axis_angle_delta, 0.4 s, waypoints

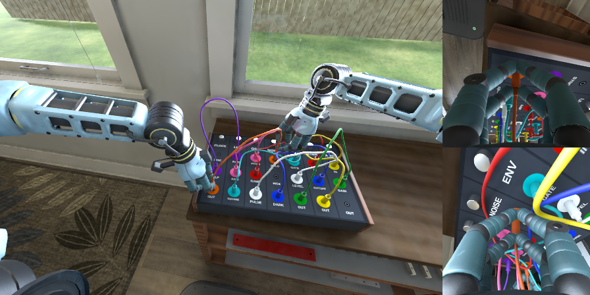R 535 -115 120, -12 23 -97, -87 -50 -1, 0, tips 19 -5 133, 19 7 133, -19 5 131, -19 -7 132. L 378 103 104, 8 -26 -96, 96 27 0, 0, tips 19 6 132, 19 -6 133, -19 -11 130, -19 9 130. Base. Camera 129 13 539, 66 12 -74, 18 -98 0

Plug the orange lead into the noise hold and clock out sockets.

right position: -0.2 0.3 -2.6; rotation: -0.45 0.60 0.67 0.3; thumb: 0.0 2.7 -1.8; index: 0.0 -3.8 -2.9; middle: 0.0 -3.5 -2.6; ring: 0.0 3.7 -2.7
left position: -0.1 0.0 -1.2; rotation: 0.82 0.57 -0.06 0.6; thumb: 0.0 -0.4 -0.2; index: 0.0 0.8 -0.4; middle: 0.0 0.4 -0.1; ring: 0.0 -0.3 -0.1
base: 0.0 0.0 0.0
